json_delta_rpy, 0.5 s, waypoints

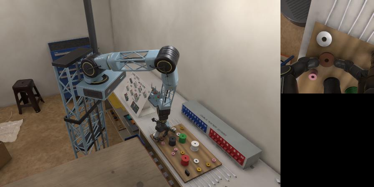R 506 94 27, -1 0 -100, 44 90 0, 35, tips 0 -32 158, 30 119 162, 0 26 160, -30 121 161. Base. Camera 758 -1016 1156, -30 79 -53, 94 34 -2

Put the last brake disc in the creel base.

{"arm": {"position": {"x": 0.1, "y": 0.1, "z": 7.9}, "grip": 0.13, "thumb": {"thumb_x": 0.0, "thumb_y": 2.2, "thumb_z": -0.8}, "index": {"index_x": 0.0, "index_y": -2.3, "index_z": 2.3}, "middle": {"middle_x": 0.0, "middle_y": -2.1, "middle_z": -0.6}, "ring": {"ring_x": 0.0, "ring_y": -6.2, "ring_z": 4.5}}}
